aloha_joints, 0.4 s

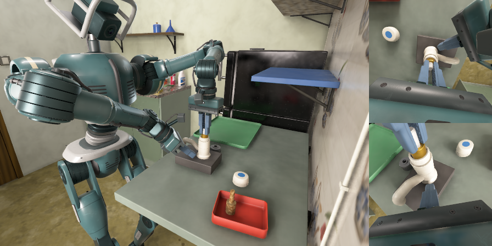R joints 97 9 -117 118 -150 47 -93, 383 120 950, 45 58 -68, 80 -60 1, 0. L joints 116 42 -111 113 -74 79 162, 410 158 1038, 1 0 -100, -100 -10 -1, 10. Torso joints 418. Base. Camera 756 -373 1308, -59 72 -36, 77 64 0
[2.022, 0.727, -1.944, 1.966, -1.292, 1.386, 2.820, 0.09, 1.700, 0.165, -2.040, 2.055, -2.620, 0.828, -1.620, 0.00, 0.418, 0.000, 0.000, 0.000]

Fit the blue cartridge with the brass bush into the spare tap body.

[2.012, 0.724, -1.951, 1.960, -1.296, 1.381, 2.816, 0.45, 1.693, 0.151, -2.059, 2.030, -2.589, 0.809, -1.633, 0.00, 0.415, 0.000, 0.000, 0.000]
